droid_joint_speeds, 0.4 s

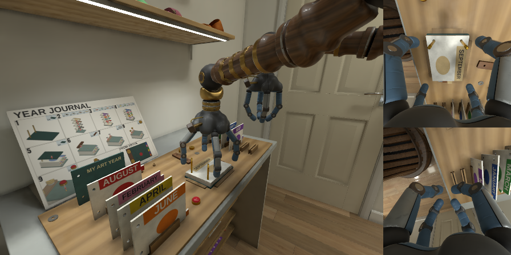R joints 23 -10 -19 105 -3 -95 58, 462 -246 987, 0 0 -100, 46 -89 0, 33, tips 0 -27 179, 27 0 179, 1 26 179, -27 0 179. L joints -28 11 3 66 -1 -77 -110, 550 13 871, 0 0 -100, 71 71 0, 167, tips 0 94 179, 93 -1 179, 1 -92 179, -94 1 179. Torso joints 743. Base. Camera 249 504 1168, 59 -75 -30, -79 -61 -1

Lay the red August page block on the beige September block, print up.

[0.00, 0.00, 0.00, 0.00, 0.00, 0.00, 0.00, 0.78, 0.000, -0.017, 0.000, 0.015, 0.000, 0.000, -0.002, 0.017, 0.000, -0.017, 0.000, 0.000, 0.00, -0.01, 0.00, 0.06, 0.00, -0.05, 0.01, 0.21, 0.000, -0.022, 0.000, -0.018, 0.000, 0.000, -0.003, 0.019, 0.000, 0.017, -0.001, 0.000, 0.000, 0.000, 0.000, 0.000]
